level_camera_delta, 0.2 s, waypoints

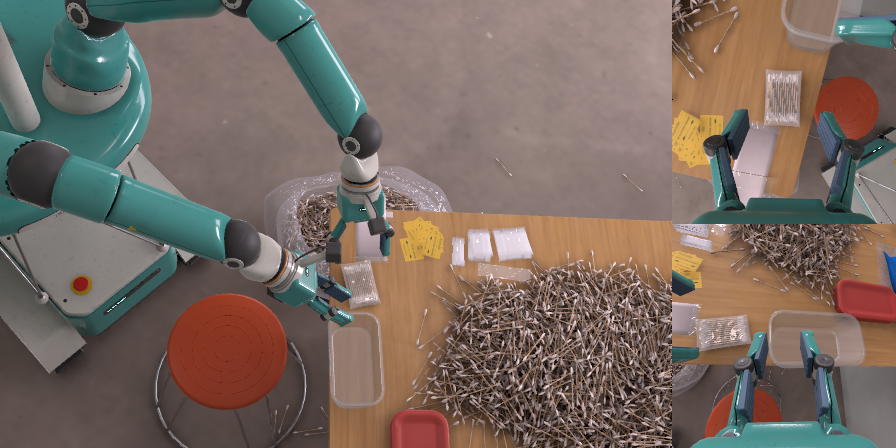R 126 1280 468, 73 66 -15, 2 -25 -97, 36. L 163 1315 580, 10 87 -48, -98 0 -21, 74. Camera 1394, 8 90 43, 100 -9 0

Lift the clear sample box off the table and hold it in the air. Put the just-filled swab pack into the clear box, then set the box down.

R505503499499499498500 L502505498499500500500
